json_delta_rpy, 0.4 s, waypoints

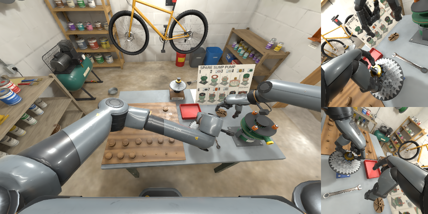R 504 -358 208, 0 -1 -100, 61 79 -1, 50, tips 16 1 124, 28 91 125, 6 44 75, -13 40 66. L 448 -230 145, 1 0 -100, -97 24 -1, 19, tips 17 -22 108, 26 -70 109, 6 -44 68, -13 -41 60. Base. Head 0 50. Camera 127 -1 707, 64 0 -77, 0 -100 0

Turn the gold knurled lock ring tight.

{"right": {"position": {"x": 0.1, "y": 0.1, "z": 0.0}, "thumb": {"thumb_x": 0.1, "thumb_y": 0.7, "thumb_z": 0.0}, "index": {"index_x": -0.1, "index_y": 0.2, "index_z": 0.0}, "middle": {"middle_x": 0.0, "middle_y": 0.0, "middle_z": 0.1}, "ring": {"ring_x": -0.1, "ring_y": 0.0, "ring_z": 0.1}}, "left": {"position": {"x": 0.7, "y": -0.2, "z": -1.2}, "rotation": {"roll": 0.0, "pitch": 0.0, "yaw": -6.5}, "grip": 0.04, "thumb": {"thumb_x": 2.1, "thumb_y": -19.6, "thumb_z": -7.5}, "index": {"index_x": -2.0, "index_y": 20.0, "index_z": -9.7}, "middle": {"middle_x": 0.0, "middle_y": 0.0, "middle_z": -3.2}, "ring": {"ring_x": 0.0, "ring_y": -1.1, "ring_z": -2.8}}, "base": {"forward": 0.1, "left": 0.0, "turn_left": 0.0}, "head": {"pan": -0.1, "tilt": 0.0}}
